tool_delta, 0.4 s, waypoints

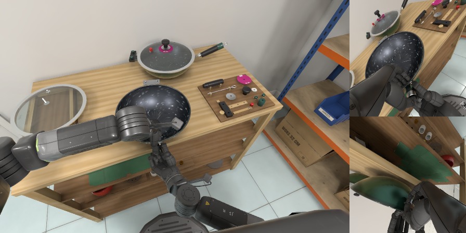R -55 560 315, -35 -41 84, -34 89 29, 0, tips 18 37 105, 19 55 108, 7 44 76, -10 41 68, -21 40 61. L -62 542 296, 10 97 -21, 0 -21 -98, 42, tips 15 -16 124, 21 -76 125, 4 -72 125, -12 -71 122, -27 -71 109. Base. Head -10 52. Camera 632, 0 79 61, 100 0 0

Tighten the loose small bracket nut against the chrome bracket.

R499500499500500500503t498497500i502506500m500500500r500500498l500500499 L501500502499500500486t501488498i500504500m500503500r500501500l500500500 B500499500 E499499
